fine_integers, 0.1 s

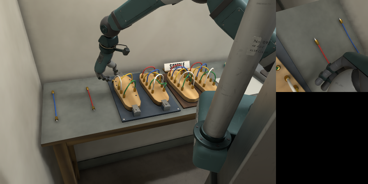R 278 568 102, 50 -24 -83, -55 65 -52, 22, tips 15 28 124, 21 65 126, 4 65 125. Base. Camera -436 279 612, 77 18 -61, 27 -96 6
27839,56794,10188,-10094,24846,-6044,2157,1525,2834,12437,2136,6465,12579,422,6516,12528,0,0,0

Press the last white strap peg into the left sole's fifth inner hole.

28332,57296,9900,-12125,23636,-6480,2227,1519,2827,12438,2134,6486,12584,426,6542,12576,-3,0,-2
